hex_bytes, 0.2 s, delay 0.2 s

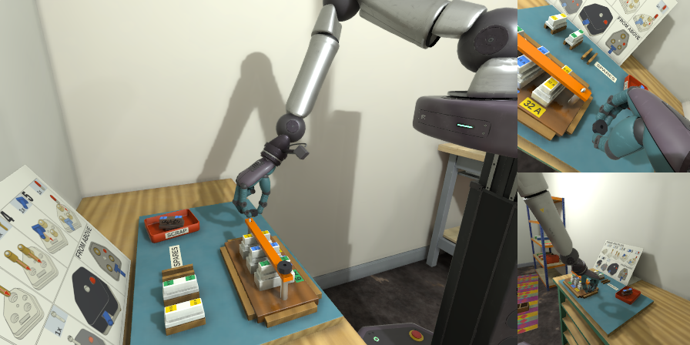R -17 334 666, 0 100 0, -91 0 -41, 18, tips 15 30 124, 24 64 125, 7 64 125, -10 42 56, -22 42 51. Camera 1180, 0 33 95, 100 1 0

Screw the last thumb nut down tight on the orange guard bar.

8728747758057FD661F5F800800800800800800800800800800800800800800800
